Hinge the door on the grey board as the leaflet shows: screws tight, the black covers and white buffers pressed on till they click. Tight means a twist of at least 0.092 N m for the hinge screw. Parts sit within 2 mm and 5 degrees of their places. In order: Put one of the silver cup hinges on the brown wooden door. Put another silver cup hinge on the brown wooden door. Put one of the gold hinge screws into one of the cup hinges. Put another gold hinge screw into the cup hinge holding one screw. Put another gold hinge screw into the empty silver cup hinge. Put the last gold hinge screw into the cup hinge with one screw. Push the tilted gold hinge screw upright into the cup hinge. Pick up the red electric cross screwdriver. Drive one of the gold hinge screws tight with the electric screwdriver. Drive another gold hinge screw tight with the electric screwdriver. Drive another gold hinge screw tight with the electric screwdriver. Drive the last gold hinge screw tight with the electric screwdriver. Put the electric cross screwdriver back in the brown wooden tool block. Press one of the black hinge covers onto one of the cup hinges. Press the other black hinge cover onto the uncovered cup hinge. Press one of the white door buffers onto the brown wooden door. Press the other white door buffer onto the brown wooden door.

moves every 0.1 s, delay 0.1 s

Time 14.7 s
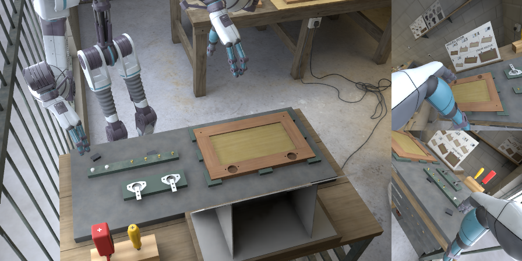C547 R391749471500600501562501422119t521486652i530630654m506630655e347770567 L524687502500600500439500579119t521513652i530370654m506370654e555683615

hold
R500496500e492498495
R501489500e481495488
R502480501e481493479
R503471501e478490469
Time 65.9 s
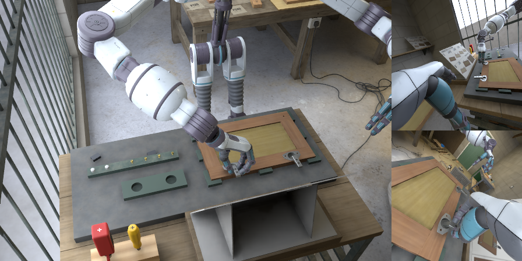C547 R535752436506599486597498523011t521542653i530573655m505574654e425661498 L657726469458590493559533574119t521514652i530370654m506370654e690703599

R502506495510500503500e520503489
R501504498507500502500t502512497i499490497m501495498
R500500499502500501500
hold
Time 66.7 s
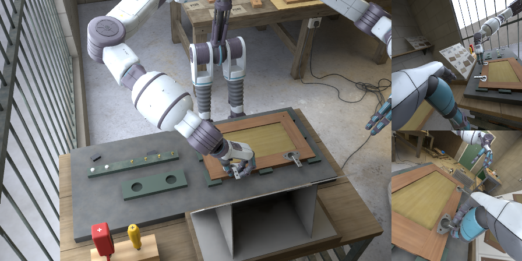C547 R535755435502600500597498523011t521541654i530572655m506573654e432662494 L657726469458590493559533574119t521514652i530370654m506370654e690703599

R500503499
R500502500
Rt501510498i500493498m500497499
Rt500503499i500498499m500499499
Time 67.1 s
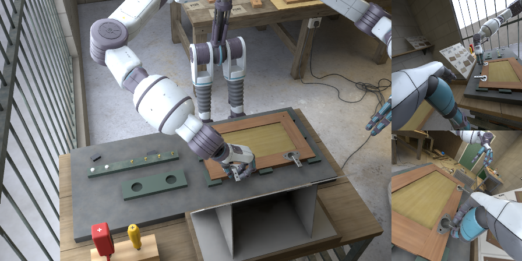C547 R535756435501600502597498523011t521541654i530572655m506573654e432663494 L657726469458590493559533574119t521514652i530370654m506370654e690703599

Rt500499500i500501500m500501500
hold
Rt500499500i500501500m500501500
Ri500501500m500501500
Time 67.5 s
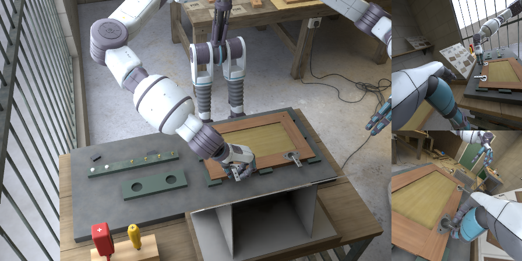C547 R535756435501600502597498523015t521539654i530574655m506575654e432663494 L657726469458590493559533574119t521514652i530370654m506370654e690703599

Rt500497500i500503500m500503500
Rt500495500i500508500m500506500
Ri500508499m500504500
Rt500499499i500507499
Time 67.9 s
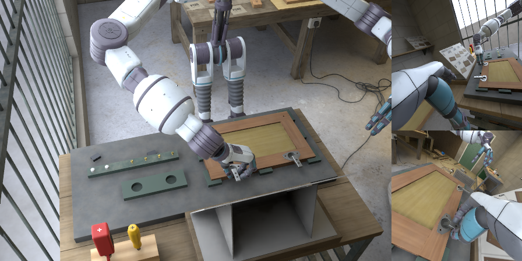C547 R535756435501600502597498523022t521536654i530578655m506579654e432663494 L657726469458590493559533574119t521514652i530370654m506370654e690703599

Ri500502499
Ri500499500
Rt500498500i500500501m500503500
R500498500
R500495500
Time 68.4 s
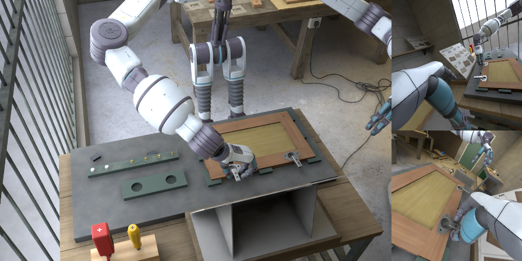C547 R535756435501600502597498523026t521535653i530582655m506581654e432663494 L657726469458590493559533574119t521514652i530370654m506370654e690703599

R500491500
R500487500
R500481500
R499478500e497487501
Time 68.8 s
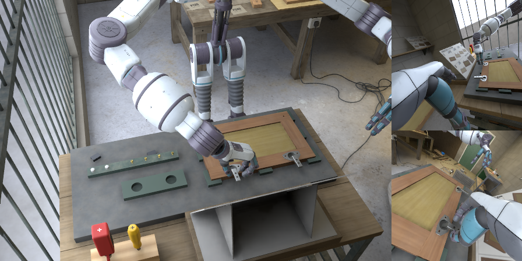C547 R535751435501600502597498523028t521534653i530583655m506583654e431660494 L657726469458590493559533574119t521514652i530370654m506370654e690703599

R499481500e498488500
R500486500e498492500
R500495501
hold
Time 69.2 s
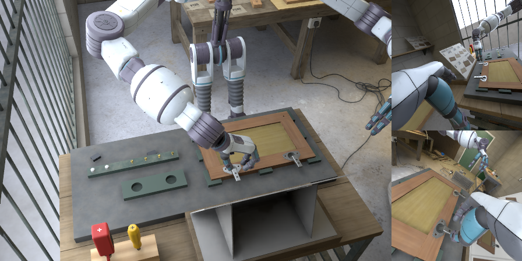C547 R535744435501600502597498523028t521534653i530583655m506583654e430657495 L657727469458590493559533574119t521514652i530370654m506370654e690703599

hold
hold
hold
Rt500495501i499507501m500495497
Rt500481503i497522503m501481483
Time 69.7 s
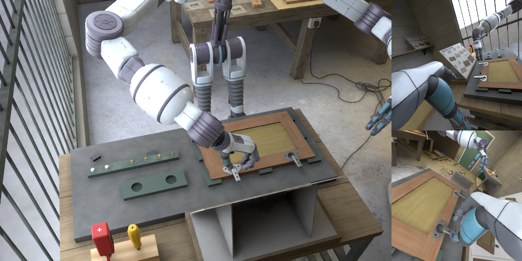C547 R535744435501600502597498523028t521534653i530583655m506582654e430657495 L657726469458590493559533574119t521514652i530370654m506370654e690703599

Rt500465502i494535501m501475463
Rt500461498i493535497m502477451
Rt501470496i495526495m501491458
Ri497513496m501497479
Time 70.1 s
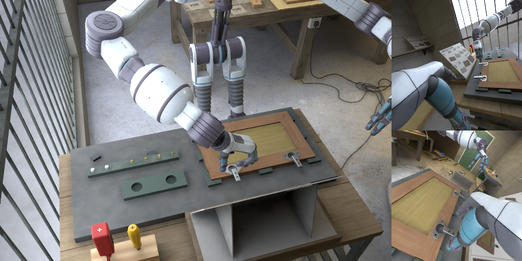C547 R535744435501600502597498523069t521498655i524619656m507554610e430657495 L657726469458590493559533574119t521514652i530370654m506370654e690703599

Rm501499492
Rt500498499m500500496
hold
R499500500t500505501i500498501m500501497
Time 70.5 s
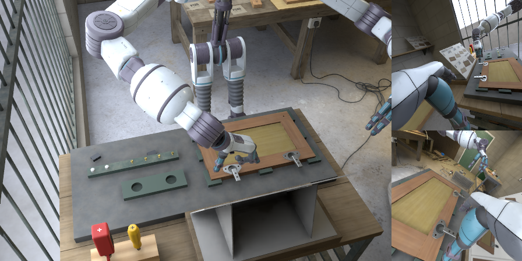C547 R535744435501600502597498523084t522487652i522629653m508554595e430657495 L657726469458590493559533574119t521514652i530370654m506370654e690703599

R497500502500502500500t500508501i500495501
R493500504500505500500t500511501i500492501
R487500506500508499500t500512501i500490501
R482500507500512499500t499511500i499490500
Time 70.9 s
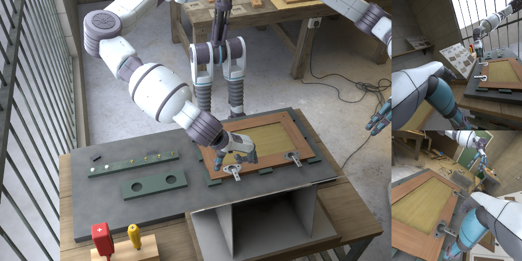C547 R533744436501600502598498518071t522496653i522622654m508555593e425656497 L657726468458590493559533574119t521514652i530370654m506370654e690703599

R478501509499515499500t499511500i499490500
R476501511499516499500t500511499i500489500e469489520
R475501512499516499500t500510495i500489499
R475500511499517499500t502511487i501489492
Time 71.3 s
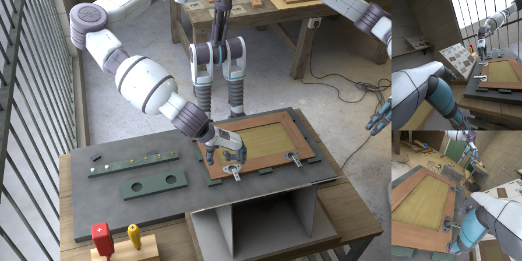C547 R523744440503600500600497496051t521510653i521609654m508555593e412652506 L657726469458590493559533574119t521514652i530370654m506370654e690703599

R475501512500517499500t502511483i502489487
R476501512500517499500t502506488i503491483
R475501511499517499500t501506491i502491488e477488522
R475501511499516499500t501507496i502491494
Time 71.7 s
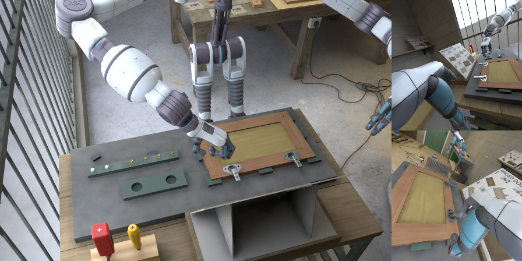C547 R513745445504600499595496470032t524522637i524594639m508555593e400648516 L657726469458590493559533574119t521514652i530370654m506370654e690703599

R476500512500516499500t500510497i501490498e477497524
R476502512500517500500t500509499i501490500e476505526
R475501511499517500500i501495500
R475500510499517499500t500504500i500495500
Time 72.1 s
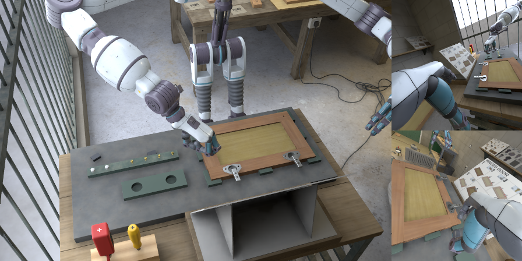C547 R502745450504600497585495447016t524532633i526582635m508555593e390648527 L657727469458590493559533574119t521514652i530370654m506370654e690703599

R476501511500517499500t500501500i500499500
R476501512500517499500t500497499i500496499m500500499
R476500511499517500500t500498500i500499500m500500501
R476501511499517500500t500502500
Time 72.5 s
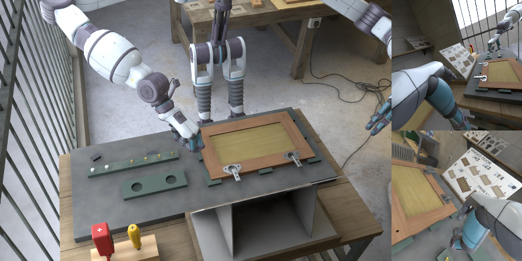C547 R491745455505600495568493427013t524533633i526579635m508554592e381652539 L657726469458590493559533574119t521514652i530370654m506370654e690703599

R476505511499517499500m500500501
R477510510499516499500t500504500
R481518508499513500500t500501499i500498499m500500499
R487525506500509500500t500501500i500500499
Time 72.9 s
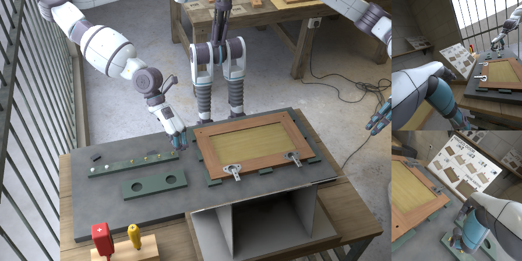C547 R481748460504600492548491413010t524536633i526579635m508554593e377655548 L657726469458590493559533574119t521514652i530370654m506370654e690703599

R494524503500505500500t500499500i500499500
R498517500t500502499i500498499m500500499
R500508500t501504498i501495498m500499496
Rt500501500i500501500m500500501
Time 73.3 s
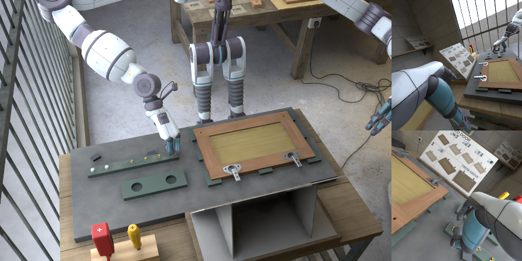C547 R478757461504600492542491410008t524537633i526577635m509554592e377657547 L657726468458590493559533574119t521514652i530370654m506370654e690703599

Rt500500501
hold
R500501499
R501504499
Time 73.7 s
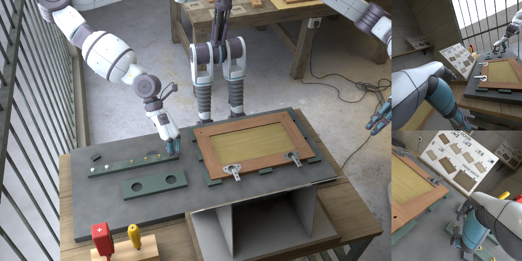C547 R478757461504600492542491410008t524538633i526578635m509554593e377657547 L657726469458590493559533574119t521514652i530370654m506370654e690703599

R502507499
R501508499
R500508499
R500508500e503499495
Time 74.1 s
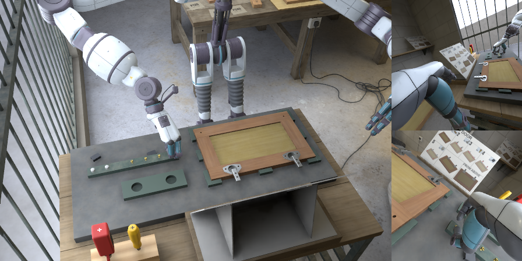C547 R478760461504600492542491410008t524538633i526579635m509554593e378657545 L657726468458590493559533574119t521514652i530370654m506370654e690703599

R500507500
hold
R500502500
hold
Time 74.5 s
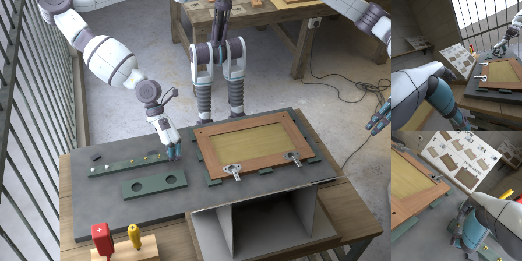C547 R478763461504600492542491410008t524538633i526579635m509554593e379657544 L657727469458590493559533574119t521514652i530370654m506370654e690703599

Rt500504500i500497500
Rt500505500i501496500
Rt500505500
Rt500503500i501496500
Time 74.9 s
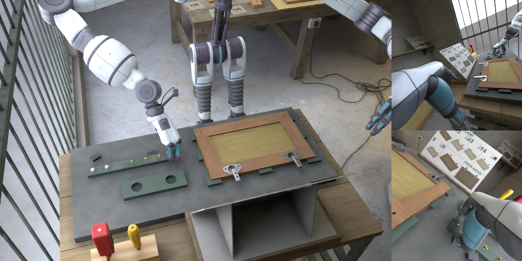C547 R478763461504600492542491410002t524543633i527575635m509554593e379657544 L657726469458590493559533574119t521514652i530370654m506370654e690703599

Rt500502500i500496500
Rt500502500i500496501
Rt500503500i500496500
Rt500504500i501495500
